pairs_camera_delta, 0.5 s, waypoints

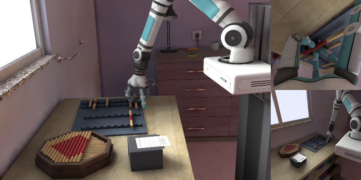R -1 61 1642, -13 95 29, -99 -11 -10, 18, tips 0 -17 133, 113 -37 129, 10 13 133, -10 13 132, -111 -36 131. Base. Camera 588, -4 -95 -31

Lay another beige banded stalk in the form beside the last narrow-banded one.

position x=+0 y=+0 z=+0 grip=-5 thumb thumb_x=+0 thumb_y=+3 thumb_z=+0 index index_x=-1 index_y=+0 index_z=+1 middle middle_x=-2 middle_y=-3 middle_z=+0 ring ring_x=+1 ring_y=-2 ring_z=+0 little little_x=-2 little_y=-1 little_z=-2
